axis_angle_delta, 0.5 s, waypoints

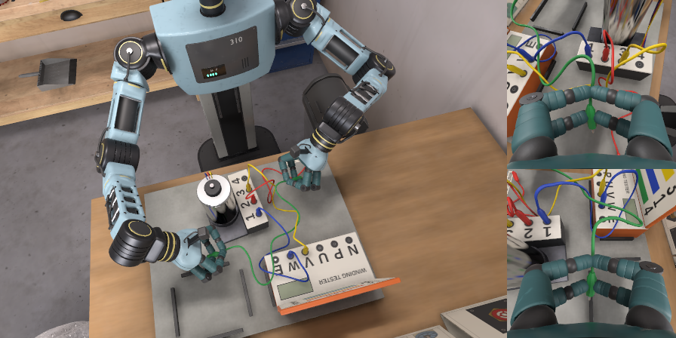R 615 -161 115, 14 65 -74, 99 -10 9, 0, tips 19 -5 109, 19 7 109, -19 10 106, -19 -11 107. L 498 49 116, 20 -64 -75, -97 -25 -5, 0, tips 19 5 109, 19 -7 109, -19 -11 107, -19 10 107. Base. Camera 818 -99 848, -47 9 -88, 31 95 -7

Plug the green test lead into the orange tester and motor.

right position: 3.3 8.7 2.2; rotation: 0.96 -0.14 -0.24 27.1; thumb: 0.0 1.2 -1.2; index: 0.0 -1.8 -1.7; middle: 0.0 -1.4 -1.2; ring: 0.0 1.6 -1.4
left position: -7.5 -7.6 2.2; rotation: -0.97 -0.24 0.09 26.3; thumb: 0.0 -1.2 -1.1; index: 0.0 1.8 -1.7; middle: 0.0 1.6 -1.3; ring: 0.0 -1.6 -1.3
base: 0.0 0.0 0.0
